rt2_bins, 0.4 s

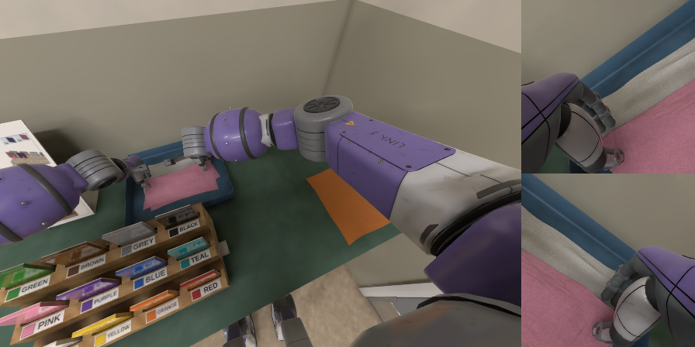R 578 83 41, 0 0 -100, 99 15 0, 30, tips 15 24 124, 21 69 125, 4 69 125, -13 69 122. L 554 273 42, 0 1 -100, -99 -16 0, 29, tips 15 -25 124, 21 -69 126, 4 -69 125, -12 -69 122. Base. Head -15 55. Camera 141 -19 540, 56 -15 -82, -26 -97 0

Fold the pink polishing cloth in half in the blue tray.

0 129 128 132 128 128 128 176 128 128 128 128 128 128 128 128 128 128 128 128 129 128 133 128 128 128 177 128 128 128 128 128 128 128 128 128 128 128 128 128 128 128 128 128
